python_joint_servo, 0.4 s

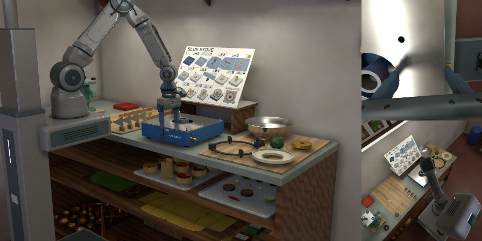R joints 13 36 -24 122 29 28 30, 412 -233 81, -1 0 -100, -100 -1 1, 85. Torso joints 518. Base. Camera -855 -1404 508, 73 64 -23, 66 -75 0
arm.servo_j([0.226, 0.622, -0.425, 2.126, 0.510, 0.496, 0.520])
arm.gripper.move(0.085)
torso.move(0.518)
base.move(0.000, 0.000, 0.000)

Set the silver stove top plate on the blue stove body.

arm.servo_j([0.253, 0.590, -0.417, 2.181, 0.515, 0.465, 0.483])
arm.gripper.move(0.075)
base.move(0.000, 0.000, 0.001)
